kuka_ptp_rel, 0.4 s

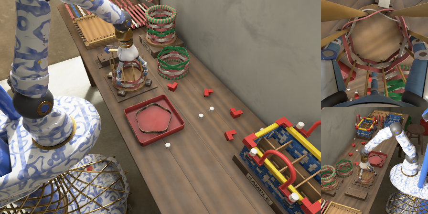R joints -28 22 -6 115 1 42 -3, 440 154 69, 2 -2 -100, 91 41 1, 141, tips 0 -82 146, 76 47 143, -56 32 147. Torso joints 475. Base. Camera 195 -593 757, 29 56 -77, 88 -48 -1

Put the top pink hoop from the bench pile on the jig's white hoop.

PTP_REL {A1 -0.16, A2 -4.37, A3 -0.15, A4 -2.03, A5 -0.59, A6 6.49, A7 0.66}
GRIP(141.9)
SET_thumb({thumb_x 0.0, thumb_y -11.8, thumb_z -4.7})
SET_index({index_x 13.0, index_y 5.5, index_z -8.4})
SET_middle({middle_x -20.2, middle_y 11.3, middle_z -2.1})
